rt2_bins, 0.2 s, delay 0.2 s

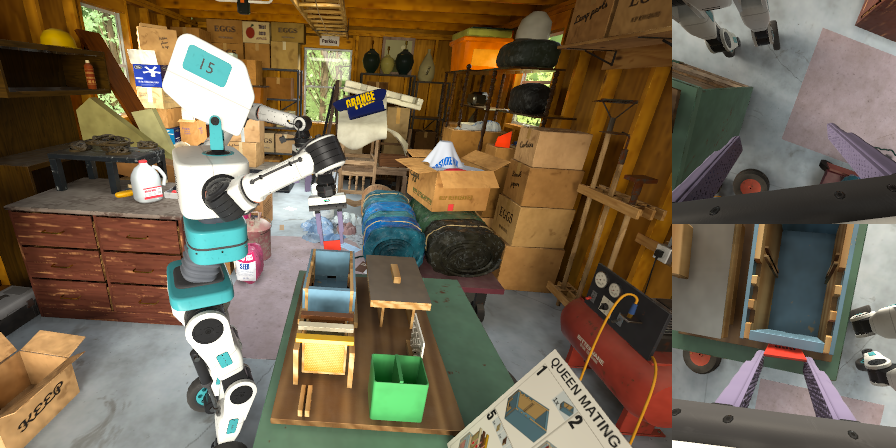R 410 -181 165, 9 -16 -98, -88 45 -15, 59. L 439 199 267, 0 0 -100, 0 100 0, 128. Base. Camera -101 -1201 689, 42 83 -37, 90 -44 5

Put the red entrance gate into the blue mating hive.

0 127 127 127 128 128 128 157 128 128 128 128 128 128 0 128 128 128
